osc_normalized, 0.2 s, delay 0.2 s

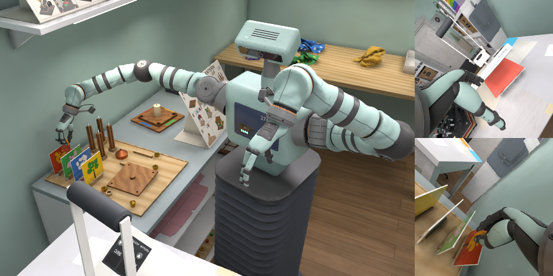R 442 -673 156, 5 -1 -100, 98 17 4, 6, tips 13 30 104, 20 48 105, 4 49 105. L 471 259 511, 0 0 -100, -100 0 0, 81, tips 13 10 103, 18 -89 104, 3 -90 105. Base. Camera 1045 615 1036, -63 -55 -55, -66 75 0

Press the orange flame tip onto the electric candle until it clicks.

[-0.298, -0.007, 0.055, 0.009, -0.010, 0.039, 1.00, 0.000, 0.000, 0.000, 0.000, 0.000, 0.000, 0.000, 0.000, 0.000, -0.005, 0.001, 0.002, 0.000, 0.000, 0.000, -1.00, 0.000, 0.000, 0.000, 0.000, 0.000, 0.000, 0.000, 0.000, 0.000, 0.000, 0.000, 0.000]
